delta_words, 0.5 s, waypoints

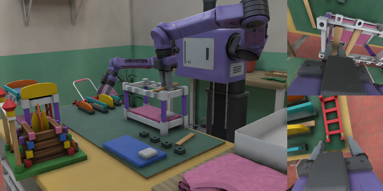R -269 395 1632, -44 83 -35, -61 0 79, 78. L 88 240 1109, 8 100 6, -63 0 78, 20. Base. Camera 440, -1 25 97, 100 3 0

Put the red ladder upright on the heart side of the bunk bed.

R down 16 away 1 tipaway 0 close 38 L left 3 down 18 near 2 tipnear 3 tipleft 4 close 20 B501500499
